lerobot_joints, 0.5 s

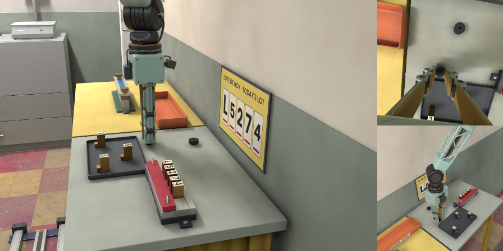R joints 35 52 94 0 34 -125, 716 -489 35, 0 0 -100, -100 0 0, 27. Torso joints 163. Camera -301 -327 443, 90 -25 -35, -27 -96 0
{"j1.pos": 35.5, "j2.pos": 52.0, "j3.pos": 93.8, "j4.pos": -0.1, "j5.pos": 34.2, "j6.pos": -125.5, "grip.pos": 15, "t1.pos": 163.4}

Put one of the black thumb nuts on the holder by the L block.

{"j1.pos": 36.2, "j2.pos": 47.0, "j3.pos": 95.5, "j4.pos": 0.2, "j5.pos": 37.4, "j6.pos": -125.5, "grip.pos": 13, "t1.pos": 163.5}
